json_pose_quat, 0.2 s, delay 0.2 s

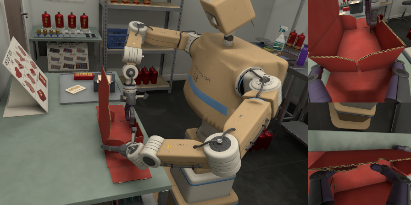R 394 -69 40, 1 25 -97, 1 97 25, 47, tips 0 -32 130, 0 32 131. L 444 70 24, 3 -87 -50, -99 2 -10, 126, tips 0 81 141, 0 -89 136. Base. Camera 640 884 685, -31 -83 -47, -95 30 10
{"right": {"position": [0.394, -0.069, 0.040], "rotation": [0.006, 0.006, 0.992, 0.128], "gripper": 0.047, "thumb": [0.000, -0.032, 0.130], "index": [0.000, 0.032, 0.131]}, "left": {"position": [0.444, 0.070, 0.024], "rotation": [0.328, 0.586, -0.635, 0.380], "gripper": 0.126, "thumb": [0.000, 0.081, 0.141], "index": [0.000, -0.089, 0.136]}, "base": [0.000, 0.000, 0.000]}

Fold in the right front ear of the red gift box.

{"right": {"position": [0.399, -0.117, 0.086], "rotation": [0.048, 0.000, 0.992, 0.120], "gripper": 0.048, "thumb": [0.000, -0.033, 0.132]}, "left": {"position": [0.444, 0.071, 0.024], "rotation": [0.326, 0.587, -0.635, 0.382], "thumb": [0.000, 0.066, 0.147], "index": [0.000, -0.068, 0.145]}}
